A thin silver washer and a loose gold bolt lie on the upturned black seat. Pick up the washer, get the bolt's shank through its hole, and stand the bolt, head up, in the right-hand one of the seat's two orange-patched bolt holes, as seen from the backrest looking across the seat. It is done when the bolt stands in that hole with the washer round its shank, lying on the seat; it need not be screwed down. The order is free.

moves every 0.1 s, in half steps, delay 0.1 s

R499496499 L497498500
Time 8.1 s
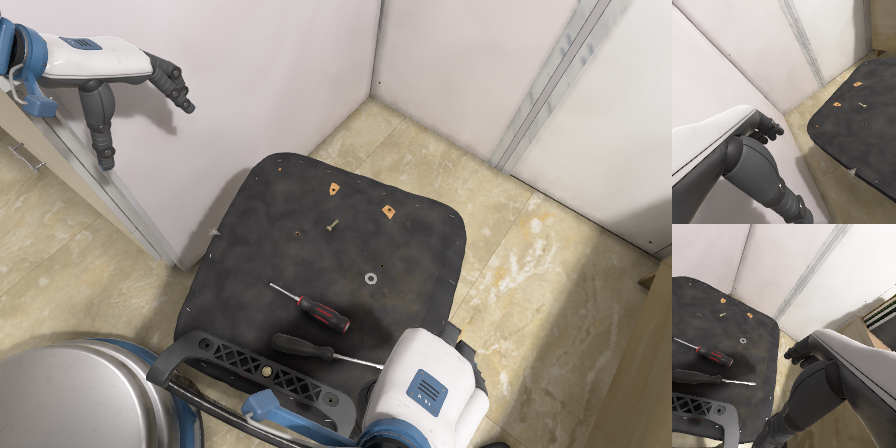C561 R522642266500600500561500579136t521485675i530648677m506649678r482650673l460647646e478571133 L423632364499600500438499421136t521516675i530351677m506351678r482350673l460353646e305593391

Ri499500500m500498500
R497498500i497500500m500473498r500485502l500497502
Ri494500500m501437479r501441491l502469509
Ri493500499m502422446r502416458l509424494
Rm503444439r503429424l511413454
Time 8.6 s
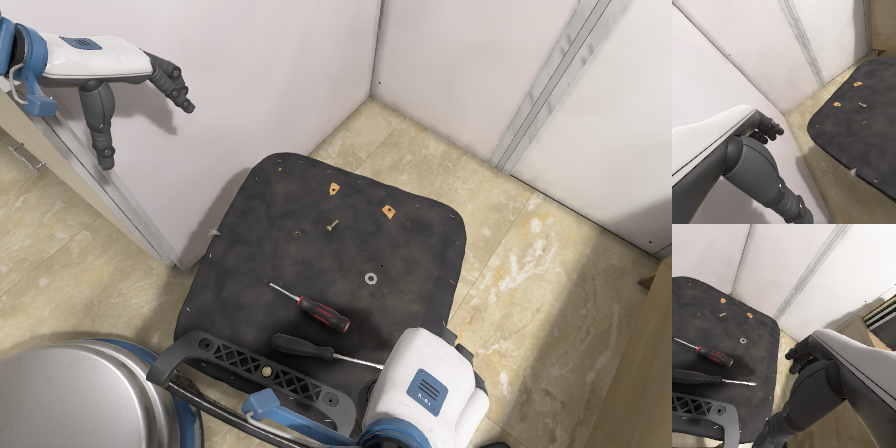C561 R522642266500600500561500579110t521484675i524647677m507585655r483590662l464610655e478571133 L423632364499600500438499421136t521516675i530351677m506351678r482350673l460353646e305592391

Rm502476456r501467433l506445432
Rm501495483r501494465l502484451
Rm500498491r501500492l499502479
Rm500500493r501500498l501502495
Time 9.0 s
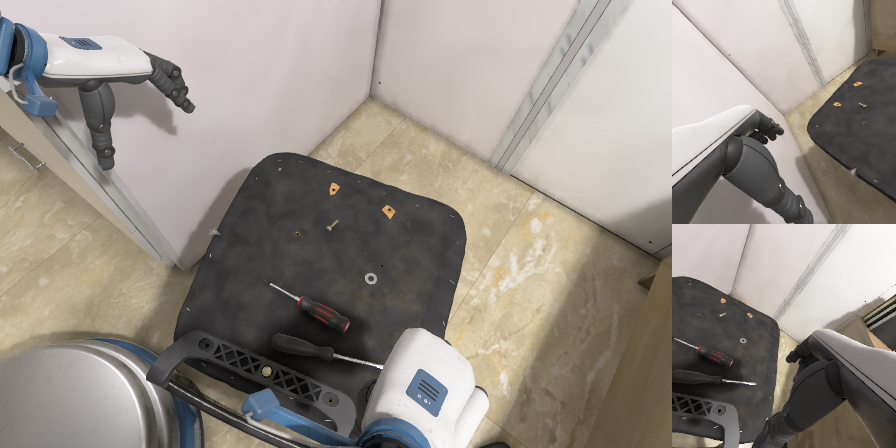C561 R522642266500600500561500579097t521484675i522643678m509562611r485557596l469554589e478571133 L423632364499600500438499421136t521516675i530351677m506351678r482350673l460353646e305592391

R499490499l501501496 L499492499
R499476499e503480503 L499478499e503482500
R497460500r500500499e504462504 L497462500e501464499
R497450500l500500499e506450503 L497452500e500454500
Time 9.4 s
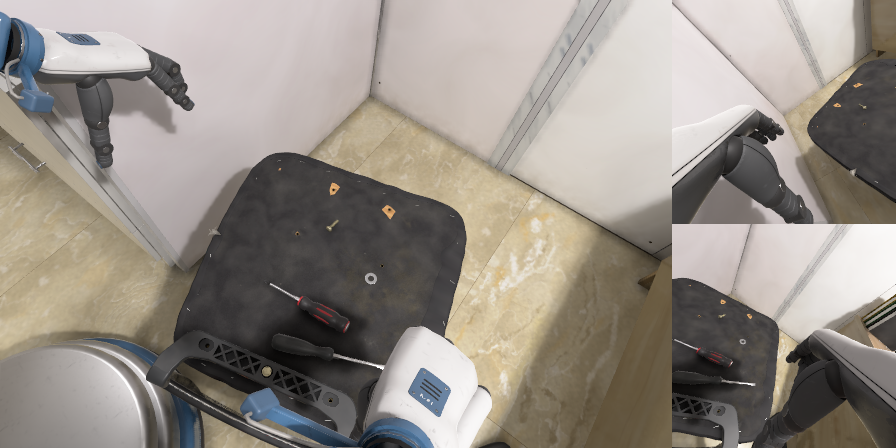C561 R522637266500600500561500579097t521484675i522643678m509562605r486557594l470555585e478568133 L423627364499600500438500421136t521516675i530351677m506351678r482350673l460353646e305589391

R496454499e506454503 L497456500e501456499
R499464499e504460504 L497464500e501464499
R499482499e504478504 Le501480499
hold
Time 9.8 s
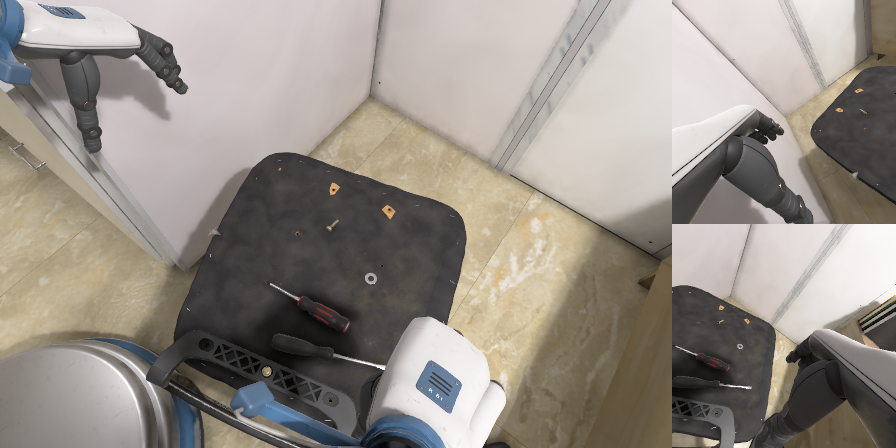C561 R522630266500600500561500579097t521484675i522643678m509562605r486557594l469555585e478560133 L423620364499600500438500421136t521516675i530351677m506351678r482350673l460353646e305581391

hold
hold
hold
R506494522t500501500i499500500 L496510493
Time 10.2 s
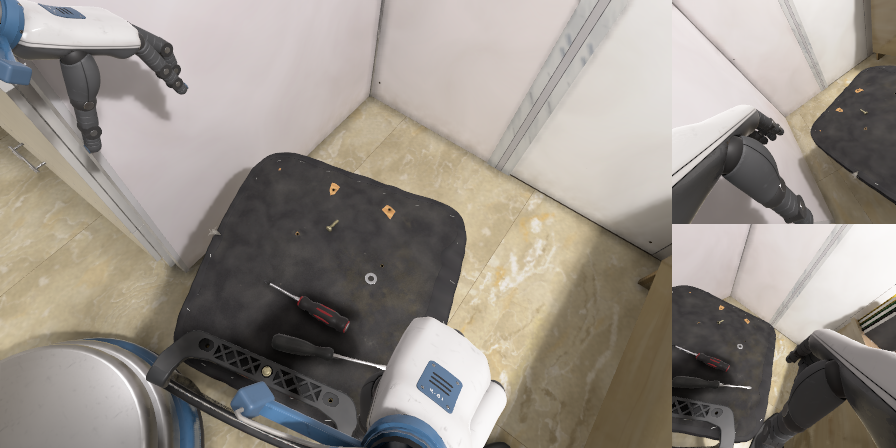C561 R522631266500600500561500579097t521484675i522643678m509562605r486557594l469555585e478560133 L423621364499600500438499421136t521516675i530351677m506351678r482350673l460353646e305581391

R514492543t500504501i499497500 L495524487
R517488549t500508501i500494500e562460548 L495532487
R511488544t500510501i500491500e551464539 L495530487
R508486541t500511501i500491500e529504536 L494526486
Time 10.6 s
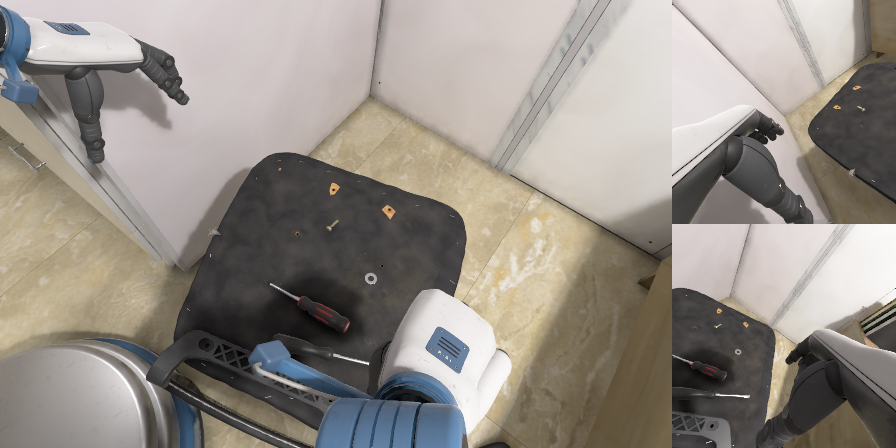C561 R525630275500600499561501579085t522492676i521636678m509562605r486557594l469555585e489554142 L422627361499600500438499421136t521516675i530351677m506351678r482350673l460353646e304584389

R507488539t500510500i500490500e507552537 L494526486
R506490544t500510500i500490500e496584543 L494528486
R505488556501502499500t500511500i500489500e489608558 L494534486
R502488565t500511500i500489500e487616575 L492540485
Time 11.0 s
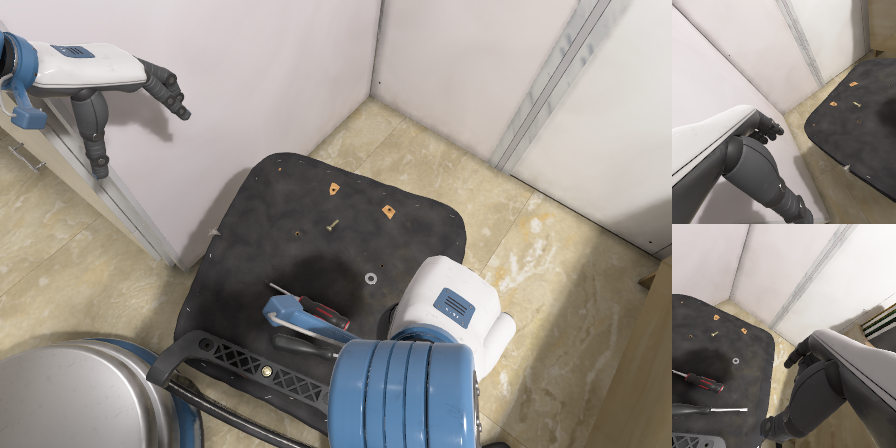C561 R527628285500600499562501579066t522505677i521623678m509562605r486557594l469555585e489569151 L422633358499600500438499421136t521516675i530351677m506351678r482350673l460353646e304588387

R501486572501506499500t500511500i500489499e495596584 L492542485
R495490578501514499500t500510500i500489492e503582596 L491548480
R493490587501524499500t500509498i500490486 L491552478
R486498594500530497500t500509492i502491482 L492556473
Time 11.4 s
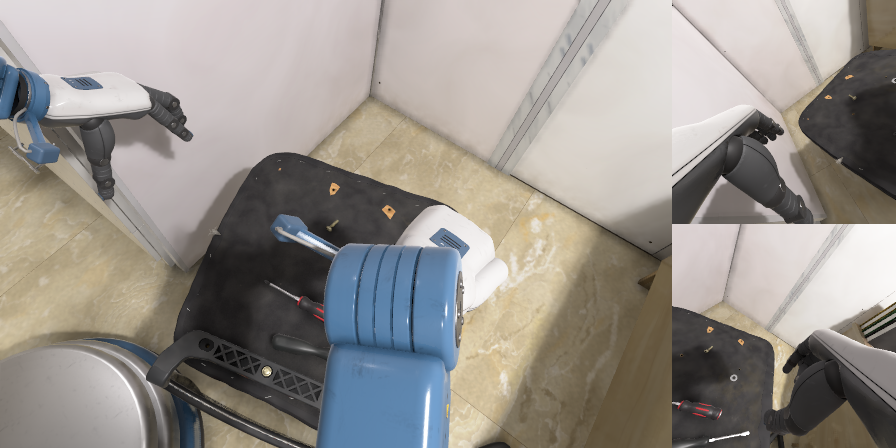C561 R526626301499600500569501572045t522518676i521607670m509562605r486557594l469555585e489587171 L420644354499600500438499421136t521516675i530351677m506351678r482350673l460353646e302592384

R482506598500534497500t500510484i502492486 L491562472e495524479
R479514590500530497500t500508485i502491492 L491556475e495520482
R478518573500524497500t500503491i501496497 L492540482e497516486
R484516543500514497500t501504492i500497500 L495522487
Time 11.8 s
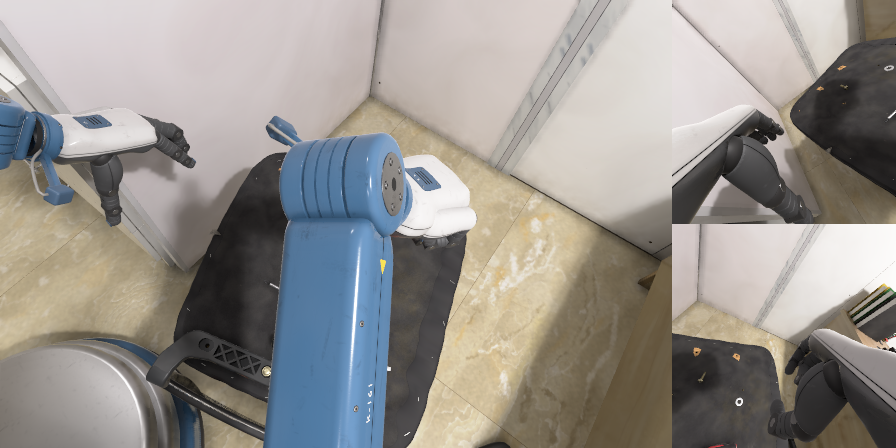C561 R523629320499600499583501555029t522529660i524597656m509562605r486557594l469555585e486600196 L419656349499600500438499421136t521516675i530351677m506351678r482350673l460353646e301597380

R492508517t501506494i500497500
R497498500t501507497i500499500 L499498499
R497496497501500499500i501493497m500500498r500501498l501500498
Rt500498500i500499500m500500501r500501500l501500500
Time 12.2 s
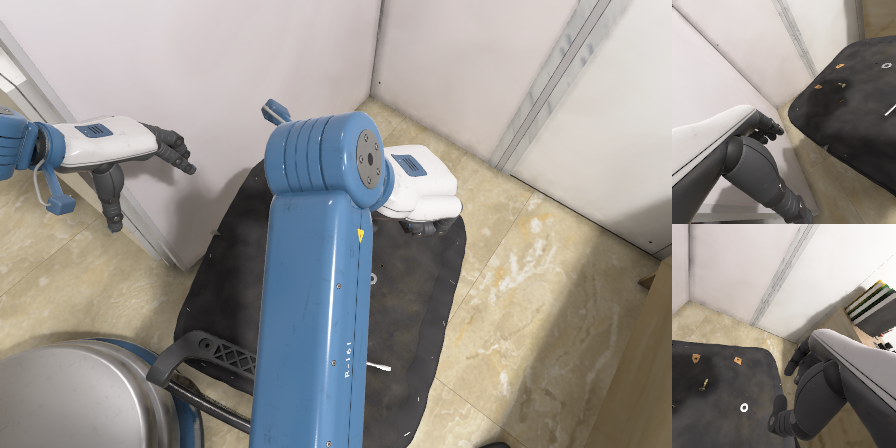C561 R522630322500600499584500554021t523536656i524595656m509562605r486557593l469555585e485602198 L419657349499600500438500421136t521516675i530351677m506351678r482350673l460353646e301598379

Rt501500499m500500501r500500501
Rt501501499i500501501r500500501
R497496497t501510497i501492497m500501497r500500498l500500498 L497496500
Rt500503500i500501500m500501500r499500500l500500499
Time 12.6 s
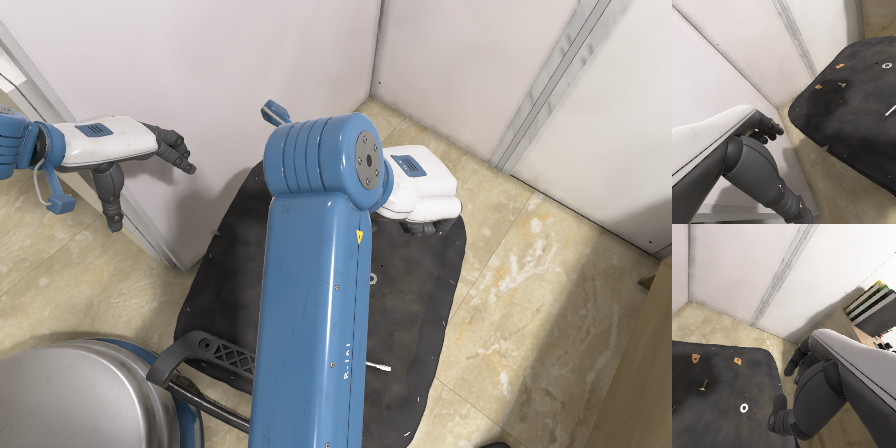C561 R522630322500600500584500554018t524538654i525593656m509562605r486557593l470555584e485602198 L419657349499600500438499421136t521516675i530351677m506351678r482350673l460353646e300598379

Ri500502501m500500501r500500501l500500501
Ri499504502l500500501
hold
R497500500 L497500500
R497510500e500514506 L497512500e501512501
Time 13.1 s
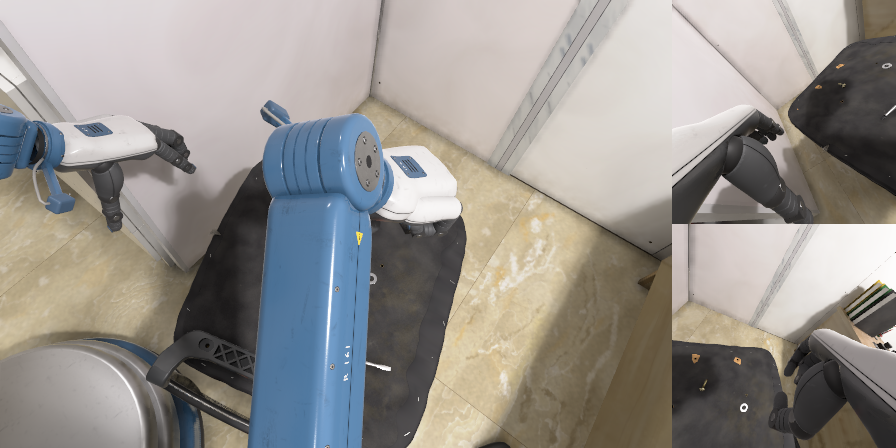C561 R522630322500600500585500553018t524539655i524594657m509562606r486557594l469556585e485602198 L419656349499600500438499421136t521516675i530351677m506351678r482350673l460353646e300598380

R497526500e500532506 L497528500e501530501
R499540499e499544504 L499540499e503542500
R500540500e499544504 L500540500e503542500
R497528500e502534504 L499530499e501534501
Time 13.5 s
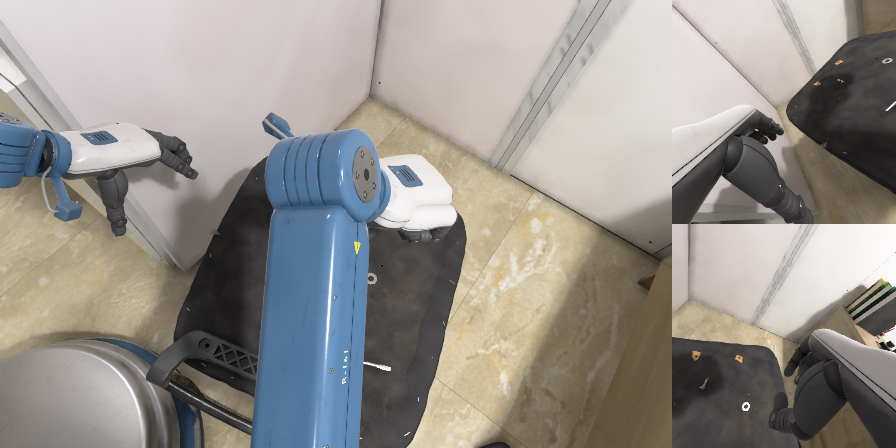C561 R522637322500600500584500553018t524539655i524594657m509562606r486557594l469556585e485610198 L419663349499600500438499421136t521516675i530351677m506351678r482350673l460353646e300605379

R497512500e502518504 L497514500e501518501
hold
hold
hold
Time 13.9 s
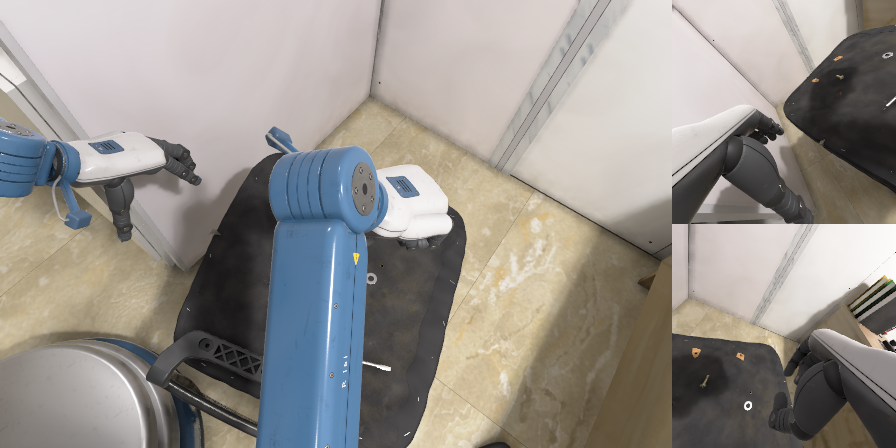C561 R522640322500600500584500554018t524539655i524594657m509562606r486557594l469556585e485612198 L419666349499600500438500421136t521516675i530351677m506351678r482350673l460353646e300607380

hold
R497522500
R496548499 L499498499
R496574499
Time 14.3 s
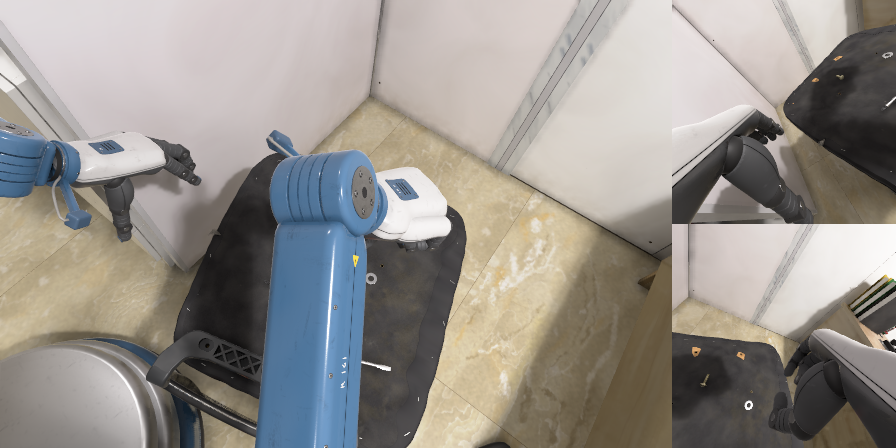C561 R522645322500600499584501554018t524539655i524594657m509562606r486557594l469556585e484613197 L419666349499600500438499421136t521516675i530351677m506351678r482350673l460353646e300607380

R497590497
R497602497
R497604497
R496602499e472524495
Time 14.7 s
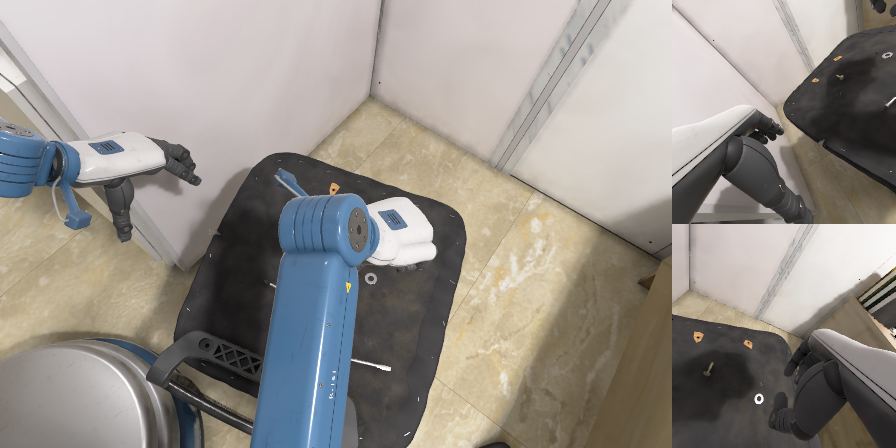C561 R522666322499600499584501554018t524539655i524594657m509562606r486557594l469556585e477619195 L419666349499600500438500421136t521516675i530351677m506351678r482350673l460353646e300607380

R496594499e474520498
R496576496e476518499
R497556497e480516501
R499540499e486512503
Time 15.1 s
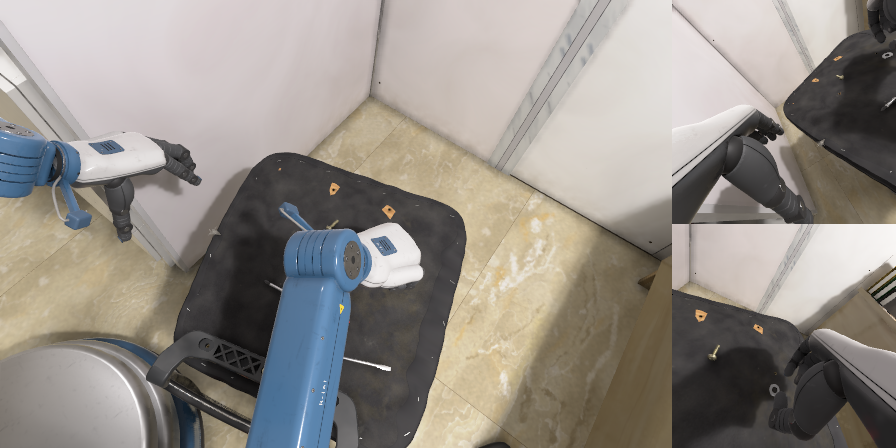C561 R522683322499600499584501554018t524539655i524594657m509562606r486557594l469556585e473622195 L419666349499600500438499421136t521516675i530351677m506351678r482350673l460353646e301607380

R499528499e490508505
R497514500e494506503
hold
hold
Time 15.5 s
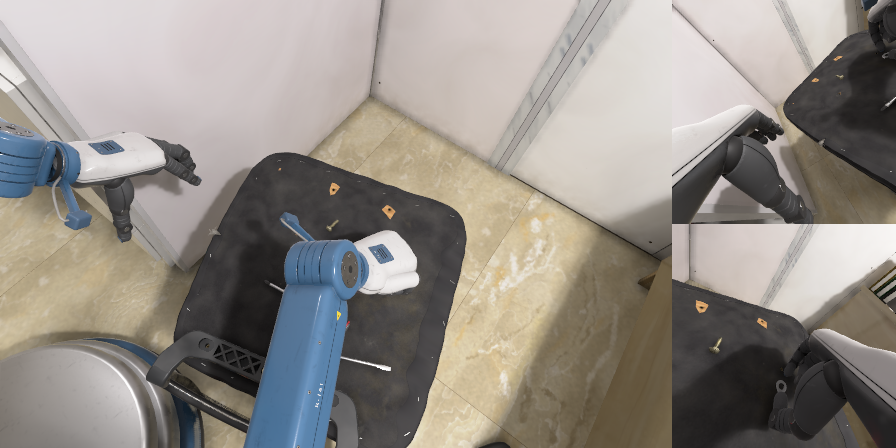C561 R522688322500600500585500553018t524539655i524594657m509562606r486557594l469556585e472623195 L419667349499600500438499421136t521516675i530351677m506351678r482350673l460353646e301608380

hold
R499496499
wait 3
R501506501
R503516503
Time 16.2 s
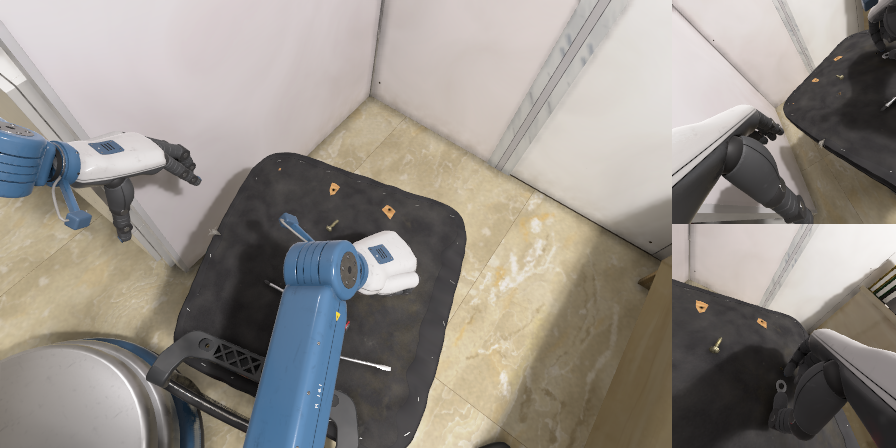C561 R522688322500600500585500553018t524539655i524594657m509562606r486557594l469556585e472623195 L419666349499600500438500421136t521516675i530351677m506351678r482350673l460353646e301607380

R501518501
R499512501
R497512500
Ri500502501
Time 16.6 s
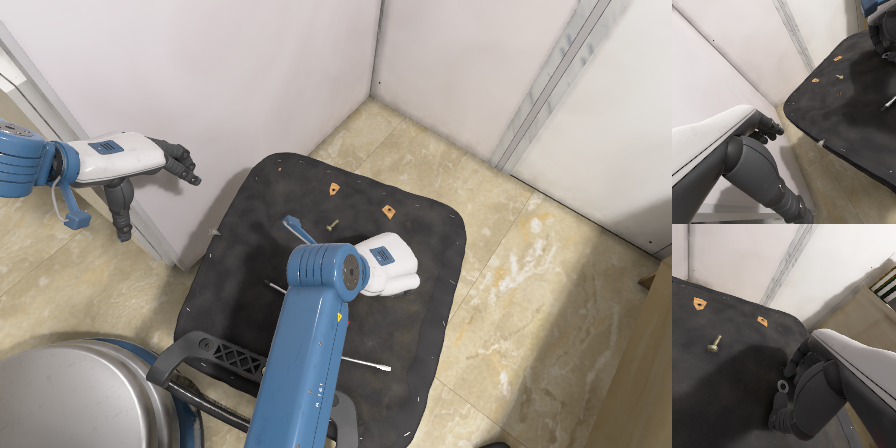C561 R523690322500600500585500553017t524538654i524593655m509561605r486557594l469556585e471624196 L419666349499600500438500421136t521516675i530351677m506351678r482350673l460353646e301607380

R496510499
Ri500503502
Rt501501501i499503503
R496504499i499504503
R496502499
R496502499t501500501i499504503
hold
R497502500i499504503
hold
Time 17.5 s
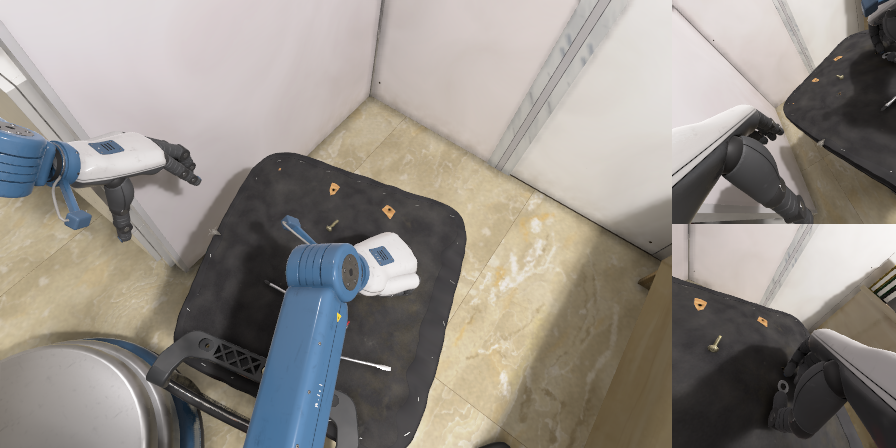C561 R522690322500600500585500553017t525539655i524594656m509561605r486557594l469556585e471624196 L419666349499600500438500421136t521516675i530351677m506351678r482350673l460353646e301607380

Rt500502500i499501502
Rt500505500i500496501
Ri501495500
Ri501495500
Rt500502499i501495500
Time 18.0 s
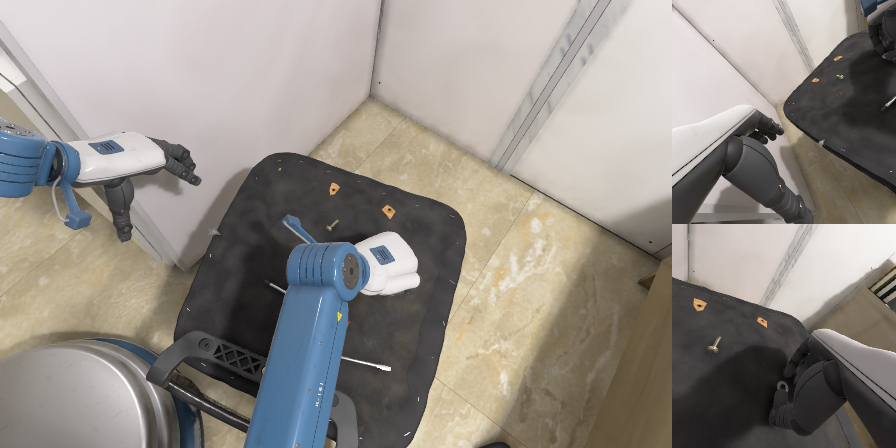C561 R523690322500600500585500553010t525544655i525590656m509561605r486557594l469556585e471624196 L419666349499600500438499421136t521516675i530351677m506351678r482350673l460353646e301607380

Ri500496501
Rt500502500i500496501
Rt500503500i500496501
Ri500496500
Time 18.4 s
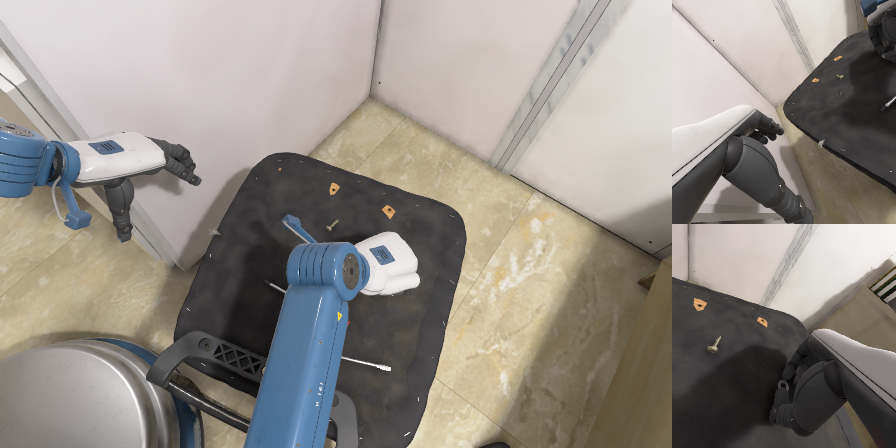C561 R523690322500600500585500553006t525546655i526585656m509561605r486557594l469556585e471624196 L419666349499600500438500421136t521516675i530351677m506351678r482350673l460353646e301607380

Rt499500500i500499500
Rt500501499i500498499m500500499r500500499l501500499
Rt500503498i500497498m500500496r500500496l501501496
Ri500497499m500499495
Rm500500495r500500496l501501496
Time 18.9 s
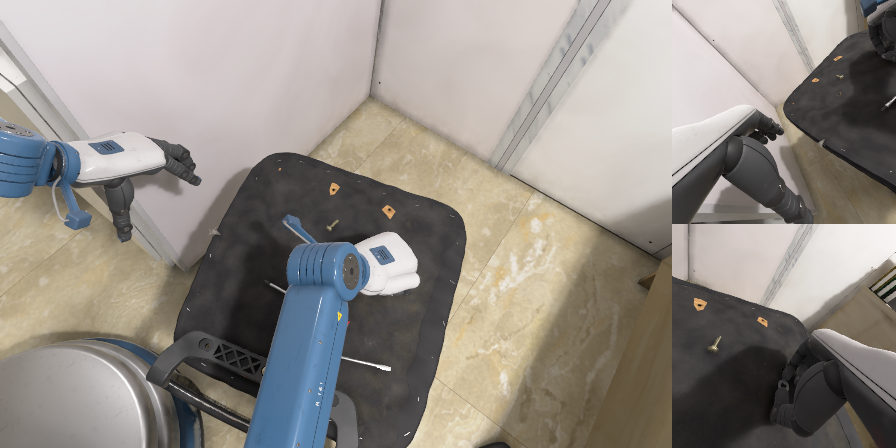C561 R523690322500600500585500553006t524546654i525584656m509561602r486557591l470556581e471624196 L419666349499600500438499421136t521516675i530351677m506351678r482350673l460353646e301607380

Rt501504499m500500495r500500496l501501497
Rm500500495r500500496l500501497
Rm500500496r500501496l500501497
R497500497m500500496r500501496l500501497
